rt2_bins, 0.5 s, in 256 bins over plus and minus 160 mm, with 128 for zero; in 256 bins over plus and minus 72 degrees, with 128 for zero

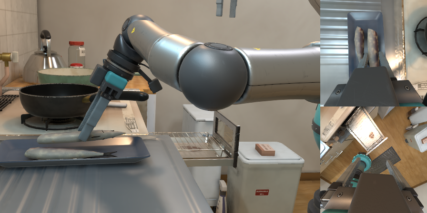R 438 -191 1109, 0 0 -100, 0 -100 0, 80. L 439 397 846, 36 31 -88, 76 -64 8, 32. Camera -108 885 1061, 58 -79 -21, -80 -60 4

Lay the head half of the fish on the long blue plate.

0 128 128 128 128 128 128 0 128 126 119 128 128 128 158
